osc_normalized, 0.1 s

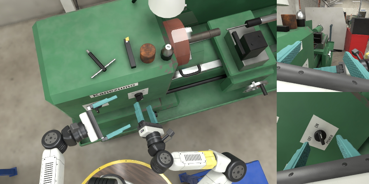R 489 174 212, 67 68 -29, 34 -63 -70, 70. L 395 224 371, 82 -56 -7, -57 -80 -21, 110. Camera 258 66 1275, 26 15 -96, 48 -88 0

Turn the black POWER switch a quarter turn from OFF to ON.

[-0.041, -0.039, 0.013, -0.059, 0.052, -0.001, -0.26, 0.000, 0.000, 0.000, 0.000, 0.000, 0.000, -1.00]
